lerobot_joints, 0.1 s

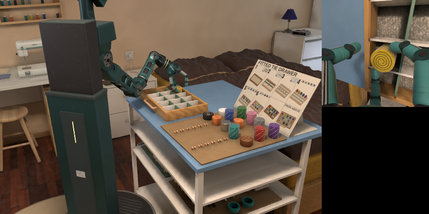R joints 10 42 82 -56 -87 -131, 601 -236 80, 9 -40 -91, -22 89 -41, 61, tips 0 -39 152, 33 19 152, -34 19 152. Torso joints 500. Base. Camera -1150 -758 724, 86 32 -39, 34 -94 -3
{"j1.pos": 9.6, "j2.pos": 42.2, "j3.pos": 82.5, "j4.pos": -55.7, "j5.pos": -87.5, "j6.pos": -131.3, "grip.pos": 41, "thumb_x.pos": 0.0, "thumb_y.pos": -38.8, "thumb_z.pos": 152.1, "index_x.pos": 33.4, "index_y.pos": 19.3, "index_z.pos": 152.4, "middle_x.pos": -33.6, "middle_y.pos": 19.4, "middle_z.pos": 152.2, "t1.pos": 500.5, "forward.pos": 0.0, "left.pos": 0.0, "turn_left.pos": 0.0}

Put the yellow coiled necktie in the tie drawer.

{"j1.pos": 9.6, "j2.pos": 42.2, "j3.pos": 82.5, "j4.pos": -55.7, "j5.pos": -87.4, "j6.pos": -131.2, "grip.pos": 46, "thumb_x.pos": 0.0, "thumb_y.pos": -40.8, "thumb_z.pos": 152.3, "index_x.pos": 36.4, "index_y.pos": 21.3, "index_z.pos": 152.4, "middle_x.pos": -36.6, "middle_y.pos": 21.4, "middle_z.pos": 152.2, "t1.pos": 500.4, "forward.pos": 0.0, "left.pos": 0.0, "turn_left.pos": 0.0}
